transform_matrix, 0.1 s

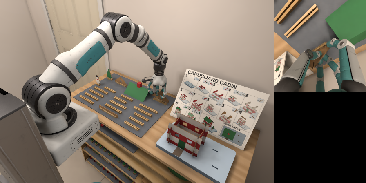R 703 -87 869, 1 0 -100, 100 -8 1, 1, tips 0 -6 145, 41 -13 147, 6 8 145, -6 8 145, -41 -13 147. Base. Camera -161 -499 1577, 67 45 -59, 55 -84 -1
matrix: 0.079 0.997 0.008 0.703 0.997 -0.079 -0.004 -0.087 -0.003 0.008 -1.000 0.869; gripper: 0.001; thumb: 0.000 -0.006 0.145; index: 0.041 -0.013 0.147; middle: 0.006 0.008 0.145; ring: -0.006 0.008 0.145; little: -0.041 -0.013 0.147
base: 0.000 0.000 0.000

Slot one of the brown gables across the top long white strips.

matrix: 0.012 1.000 0.003 0.693 1.000 -0.012 0.000 -0.094 0.000 0.003 -1.000 0.903; gripper: 0.000; thumb: 0.000 0.006 0.138; index: 0.040 -0.013 0.147; middle: -0.001 -0.001 0.139; ring: -0.001 0.001 0.141; little: -0.040 -0.013 0.147
